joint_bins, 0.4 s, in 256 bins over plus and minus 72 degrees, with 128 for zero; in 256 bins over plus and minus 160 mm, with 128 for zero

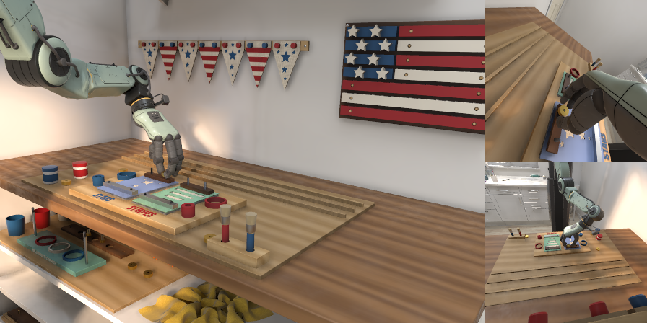R joints -45 28 59 -34 -105 116, 529 277 69, 0 -2 -100, 26 -96 2, 29, tips 19 32 148, 31 80 150, 8 80 150, -13 49 79. Torso joints 780. Base. Camera 192 -825 380, 45 86 -24, 89 -45 2

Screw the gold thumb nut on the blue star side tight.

127 105 163 121 157 71 65 128 128 128 128 128 128 128 128 128 128 128 129 128 128 128 128
